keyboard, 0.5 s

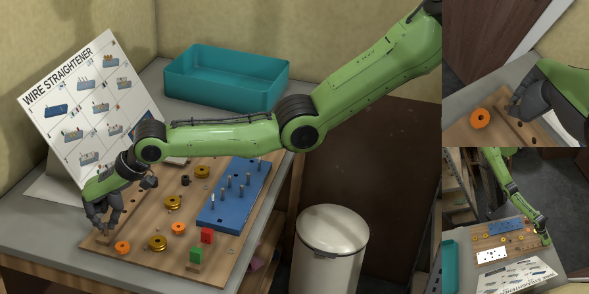R -225 758 847, 0 100 0, -100 0 -2, 0, tips 15 37 124, 17 56 125, 6 44 69, -10 40 61. Base. Camera 808, 1 55 83, 100 -2 0

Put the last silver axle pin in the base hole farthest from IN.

> d19 r32 w14 e2 middle 0 0 -5 ring 0 1 -4
